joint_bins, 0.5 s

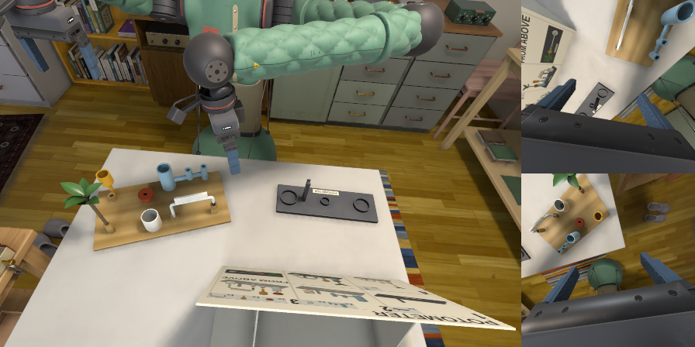R joints 124 45 -101 103 115 -98 58, 708 -213 360, 0 0 -100, 0 -100 0, 110. L joints 112 38 -99 99 103 -97 -5, 780 151 252, 3 13 -99, -90 -43 -8, 110. Torso joints 450. Camera 1210 258 713, -63 -4 -77, -14 99 6

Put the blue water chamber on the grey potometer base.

128 128 128 128 128 128 129 255 95 99 157 130 116 131 86 255 129
